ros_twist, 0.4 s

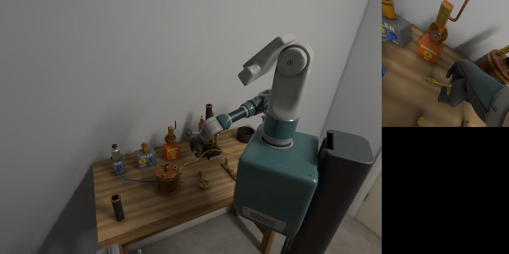R 425 -257 60, 3 16 -99, 79 -61 -7, 15, tips 17 26 106, 17 68 107, 7 43 74, -10 40 66, -21 39 60. Base. Camera 19 494 701, 43 -76 -49, -87 -50 0

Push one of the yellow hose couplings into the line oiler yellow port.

twist: {linear: {x: 0.033, y: 0.007, z: -0.004}, angular: {x: -0.09, y: -0.09, z: 0.04}}
gripper: {position: 0.015}
thumb: {thumb_x: 0.000, thumb_y: 0.000, thumb_z: 0.000}
index: {index_x: 0.000, index_y: 0.000, index_z: 0.000}
middle: {middle_x: 0.000, middle_y: 0.000, middle_z: 0.000}
ring: {ring_x: 0.000, ring_y: 0.000, ring_z: 0.000}
little: {little_x: 0.000, little_y: 0.000, little_z: 0.000}
cmd_vel: {linear: {x: 0.000, y: 0.000}, angular: {z: 0.000}}
